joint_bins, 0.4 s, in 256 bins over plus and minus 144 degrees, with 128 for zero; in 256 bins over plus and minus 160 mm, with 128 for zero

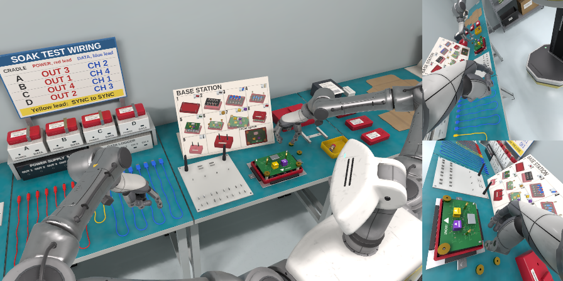R joints 88 88 -100 113 101 -31 -4, 620 -371 98, -1 0 -100, 75 66 -1, 32, tips 15 26 134, 26 75 135, 6 75 135, -11 44 71. L joints 115 91 -104 117 134 -63 -49, 512 321 231, 0 14 -99, -6 99 14, 0, tips 27 -85 102, 31 -119 131, 6 -44 70, -11 -41 63. Torso joints 625. Base. Camera -113 455 998, 65 -40 -65, -54 -84 -1

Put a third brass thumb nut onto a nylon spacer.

118 124 140 111 147 115 95 78 128 128 128 128 128 128 128 128 128 128 128 128 128 128 128 128 128 128 128 0 128 128 128 128 128 128 128 128 128 128 128 128 128 128 128 128
